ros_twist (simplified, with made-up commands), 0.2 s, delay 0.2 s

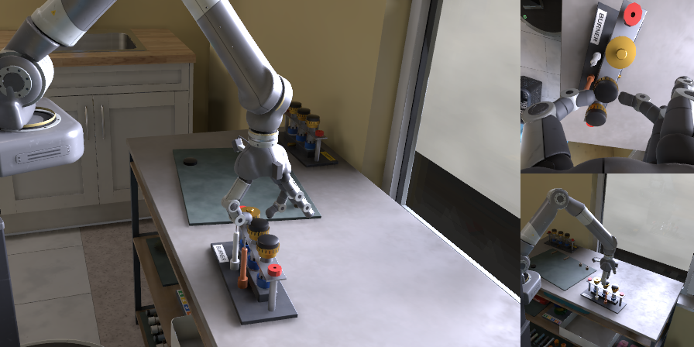R 399 -428 156, 2 0 -100, 100 -8 2, 37, tips 0 -32 158, 30 116 165, 0 28 161, -30 111 168. Base. Camera -284 -1272 759, 57 71 -42, 80 -60 6

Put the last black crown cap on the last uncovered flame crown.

twist: {linear: {x: 0.072, y: 0.227, z: -0.030}, angular: {x: 0.00, y: 0.00, z: 0.00}}
gripper: {position: 0.052}
thumb: {thumb_x: 0.000, thumb_y: 0.000, thumb_z: 0.000}
index: {index_x: 0.000, index_y: 0.012, index_z: -0.017}
middle: {middle_x: 0.000, middle_y: 0.000, middle_z: 0.000}
ring: {ring_x: 0.000, ring_y: 0.000, ring_z: 0.000}
cmd_vel: {linear: {x: 0.000, y: 0.000}, angular: {z: 0.00}}
